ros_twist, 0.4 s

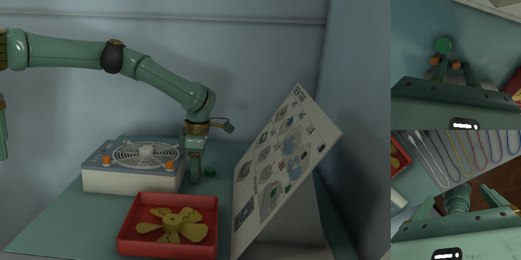R 440 -87 1014, 0 0 -100, 0 -100 0, 110. L 555 455 794, 0 0 -100, 27 -96 0, 40. Base. Camera 861 -351 1205, -34 89 -31, 93 37 3

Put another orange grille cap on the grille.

right_twist: {linear: {x: 0.000, y: 0.000, z: 0.000}, angular: {x: 0.00, y: 0.00, z: 0.00}}
right_gripper: {position: 0.110}
left_twist: {linear: {x: 0.001, y: 0.000, z: 0.000}, angular: {x: 0.00, y: 0.00, z: 0.00}}
left_gripper: {position: 0.000}
cmd_vel: {linear: {x: 0.000, y: 0.000}, angular: {z: 0.000}}
